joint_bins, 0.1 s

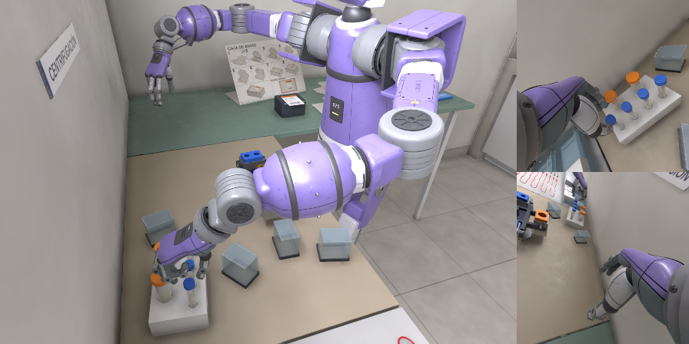R joints 117 89 -108 94 114 -60 -42, 409 -432 253, 0 0 -100, 76 64 0, 81, tips 15 -1 125, 24 95 126, 6 95 125, -10 40 66. L joints 89 38 -90 63 90 -43 -9, 622 203 149, 0 0 -100, -85 52 0, 33, tips 15 -22 124, 24 -70 125, 6 -71 125, -10 -41 66. Torso joints 527. Base. Camera 733 610 657, -46 -68 -56, -83 56 0

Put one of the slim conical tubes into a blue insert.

128 128 128 128 128 128 128 216 128 128 128 128 128 128 128 128 128 128 128 128 126 127 128 126 128 129 127 89 128 128 128 128 128 128 128 128 128 128 128 128 128 128 128 128
